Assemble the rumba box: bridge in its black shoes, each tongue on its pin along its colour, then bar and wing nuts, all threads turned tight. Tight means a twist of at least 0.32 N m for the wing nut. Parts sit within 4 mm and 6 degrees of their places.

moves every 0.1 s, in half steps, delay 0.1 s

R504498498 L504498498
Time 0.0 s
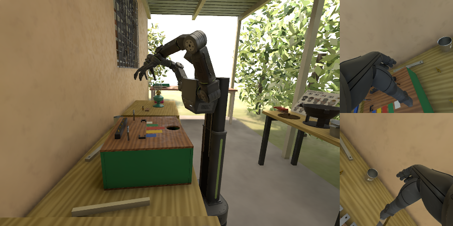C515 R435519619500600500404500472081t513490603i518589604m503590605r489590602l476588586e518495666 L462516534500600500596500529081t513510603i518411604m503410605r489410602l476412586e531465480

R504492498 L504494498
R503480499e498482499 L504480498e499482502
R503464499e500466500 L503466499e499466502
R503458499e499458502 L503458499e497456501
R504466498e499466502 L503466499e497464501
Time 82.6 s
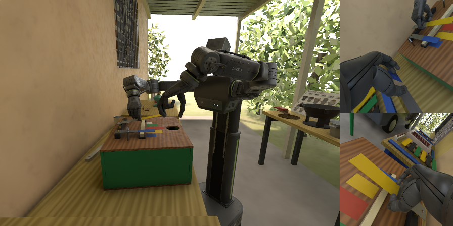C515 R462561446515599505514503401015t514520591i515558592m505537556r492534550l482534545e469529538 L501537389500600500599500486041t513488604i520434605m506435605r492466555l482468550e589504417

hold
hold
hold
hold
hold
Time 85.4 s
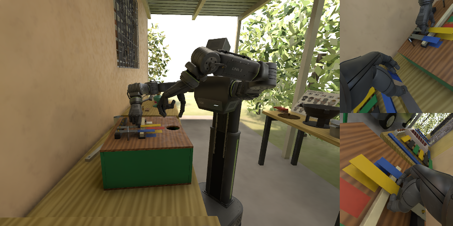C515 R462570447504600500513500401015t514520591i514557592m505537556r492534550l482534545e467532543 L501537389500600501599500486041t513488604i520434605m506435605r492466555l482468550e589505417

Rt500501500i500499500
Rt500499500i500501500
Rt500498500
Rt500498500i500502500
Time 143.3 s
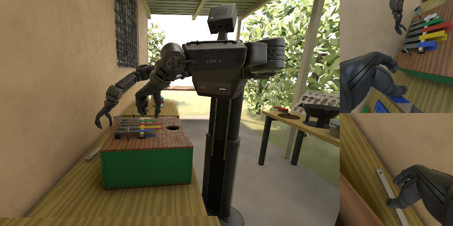C515 R406581478517599502407517467040t512513605i518565605m504566605r490566602l477568592e453505548 L482537388500600500583500445041t513488604i520434605m506435605r492466555l482468550e573489386

R450592565505550496500
R451592564504548498500
R454590559504544498500
R462586549504536498500
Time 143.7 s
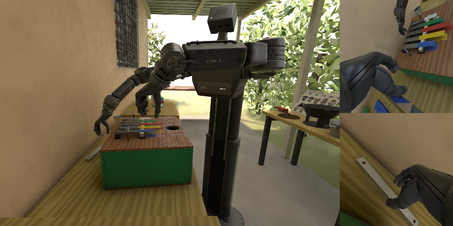C515 R397597489520598499402520494040t512513605i518565605m504566605r490566602l477568592e452509543 L482537388500600500583500445041t513488604i520434605m506435605r492466555l482468550e573489386

R474582536503528499500
R484572523503518499500
R493558512502510501500
R500540504
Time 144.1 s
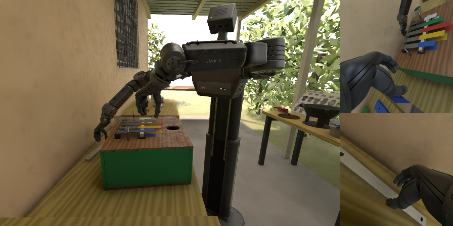C515 R392610494521598498403521510040t512513605i518565605m504566605r490566602l477568592e452517536 L482537388500600500583500445041t513488604i520434605m506435605r492466555l482468550e573489386

Rt501500500
hold
hold
hold
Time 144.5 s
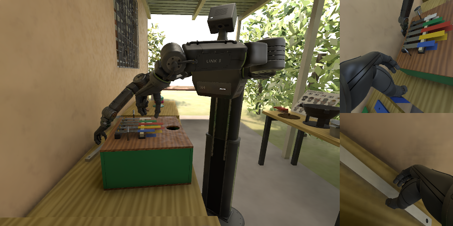C515 R392614495521598498403521511040t513513605i518565605m504566605r490566602l477568592e453521532 L482537388500600500583500445041t513488604i520434605m506435605r492466555l482468550e574489386

hold
R502498501
R502504501
R504512500
R504522500
R504526500
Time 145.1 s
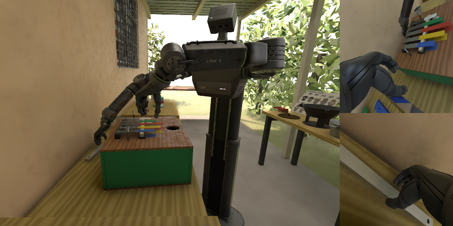C515 R392616495521598498403521511040t513513605i518565605m504566605r490566602l477568592e453521532 L482537388500600500583500445041t513488604i520434605m506435605r492466555l482468550e573489386

R504524500
hold
hold
Ri500501500
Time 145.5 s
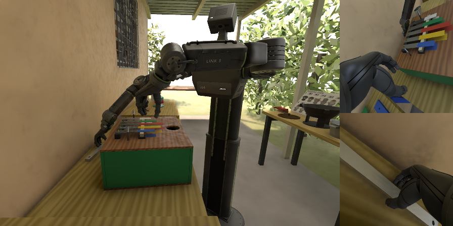C515 R392619495521598498403521511039t513513605i518564605m504565605r490566602l477568592e453524530 L482537388500600500583500445041t513488604i520434605m506435605r492466555l482468550e573489386

Rt500505500i500495500m500495500r500495500l500494500 L502498501
R504502500
Rt500505500m500495500r500495500l500494500
Rt500505500i500495500m500495500r500495500l500494500
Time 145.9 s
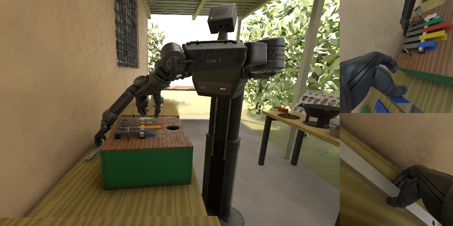C515 R392619495520598498403520511032t513517605i518561605m504561605r490562602l477563592e453524529 L482537388500600500583500445041t513488604i520434605m506435605r492466555l482468550e573489386

Rt500502500m500495500r500495500l500495500
Rt500499500i500496500m500495500r500495500l500495500
Ri500496500m500495500r500495500l500495500
Ri500496500m500500499r500495500l500495500
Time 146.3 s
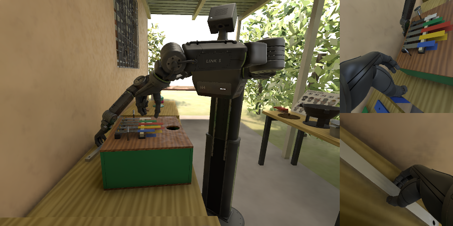C515 R392619495520598498403521511026t513517605i518556605m504555606r490555602l476556592e454524529 L482537388500600500583500445041t513488604i520434605m506435605r492466555l482468550e573489386

Ri500496500r500495500l501495500
Rm500502500r500495500l501495500
Rt500513498i500497499m500496500r500498499l500499500
Rt501523494i499493497m500493499r500497499
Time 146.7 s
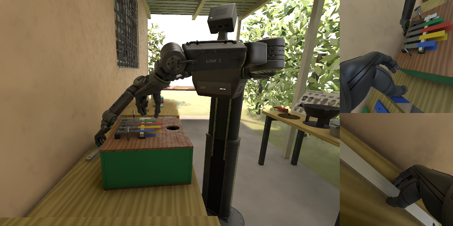C515 R392620495521598498403521511026t513516605i518553605m504556605r489552603l477550592e454524529 L482537388500600500583500445041t513488604i520434605m506435605r492466555l482468550e573489386

Rt502530490i499489496m500492497r500496499l500501500
Ri499488496r501495498
Ri500486496m500492498l500499500
R504498500500502500500i500486495r501494498
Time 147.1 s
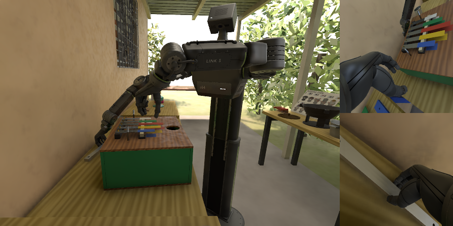C515 R392620495521598498403521511022t513520604i517554605m503554605r490553602l477551592e454524529 L482537388500600500583500445041t513488604i520434605m506435605r492466555l482468550e573489386

R504492500m500492497r500495498
R504486500
R503472499
R502458501
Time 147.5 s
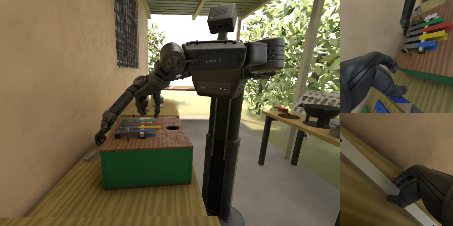C515 R392619495521598498403521511021t514520604i518554605m503553605r489552602l477550592e453524530 L482537388500600500583500445041t513488604i520434605m506435605r492466555l482468550e573489386

R503450499
R504452500
R503464502
R504478500t499526491i499485495m501492497r501496499
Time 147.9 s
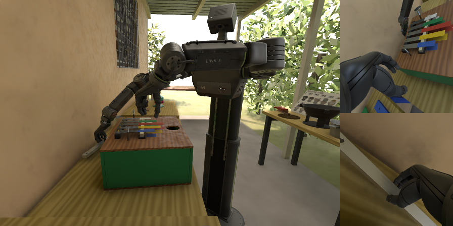C515 R392612495520598498403521511021t514520604i518554605m503553605r489552602l477550592e452519534 L482536388500600500583500445041t513488604i520434605m506435605r492466555l482468550e573489386

hold
hold
hold
hold
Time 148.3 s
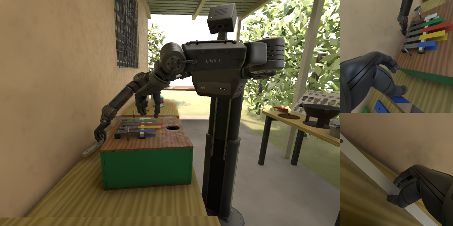C515 R392611495521598498403521512021t514520604i517554605m503554605r490552602l477550592e452519535 L482537388500600500583500445041t513488604i520434605m506435605r492466555l482468550e573489386

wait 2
R504494500
R505494499e499496495
Re499496495
Rt498525491
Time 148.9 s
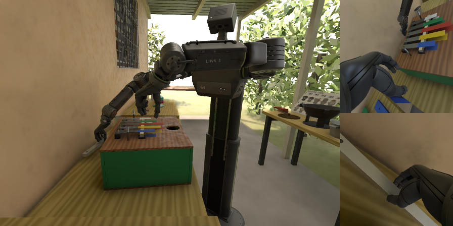C515 R392611495521598498403521511021t514520604i517554605m503554605r490552602l477550592e452518535 L482537388500600500583500445041t513488604i520434605m506435605r492466555l482468550e573489386

hold
hold
R505484499
R512472495499498502500
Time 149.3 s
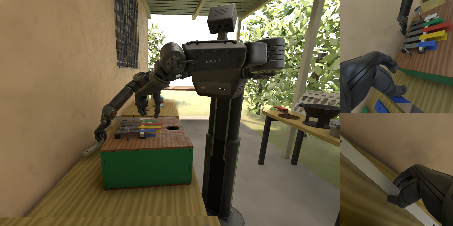C515 R393610494521598498403521511021t513520604i517554605m503554606r490553603l477550592e452518535 L482537388500600500583500445041t513488604i520434605m506435605r492466555l482468550e573489386

R519446491497494501500
R527422486497492501500
R535400481497490501500
R541386478499488502500
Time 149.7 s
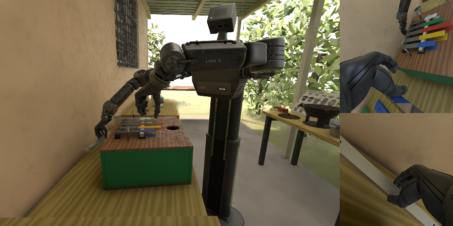C515 R395602493520598497402520508021t513520604i517554605m503554606r490553603l477550592e452514539 L482537388500600500583500445041t513488604i520434605m506435605r492466555l482468550e573489386

R543378474498486503500
R543374474496486502500
R543372474496486502500
R545374475497486501500
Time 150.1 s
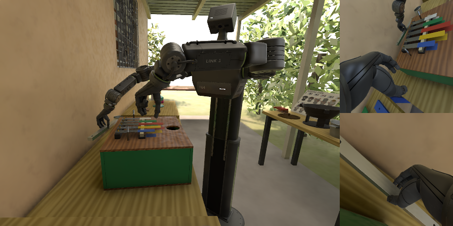C515 R401584489519598497402519501021t513520604i517554605m503554606r490553603l477550592e454506548 L482537388500600500583500445041t513488604i520434605m506435605r492466555l482468550e573489386

R549376473497486501500
R554380467497486501500
R563388460497488501500
R573400455499488502500
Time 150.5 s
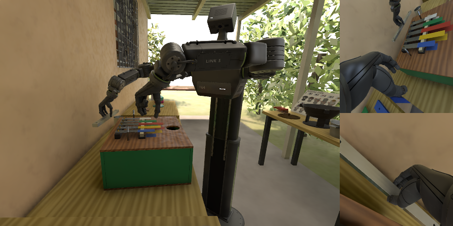C515 R410562483517598497402517493021t513520604i517554605m503554606r490553603l477550592e456500555 L482537388500600500583500445041t513488604i520434605m506435605r492466555l482468550e573489386

R587414447499488502500m501491496
R595430442497488501500
R599446438497488501500e485494475
R598462437497488501500e482484464 Le494502503
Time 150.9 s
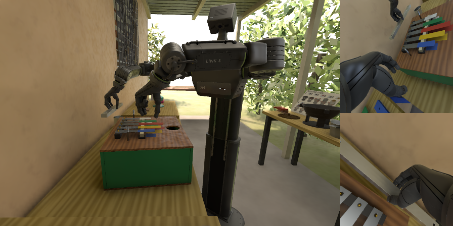C515 R424550474516599497402516486021t513520604i517554605m504554606r490553603l477550592e456499554 L482537388500600500583500445041t513488604i520434605m506435605r492466555l482468550e573489386

R601470435497490501500e477466452 Le494502503
R604476434497490501500e477450440 Le496502502
R598486440499492502500e478452436
R589502448500494500500e479466437
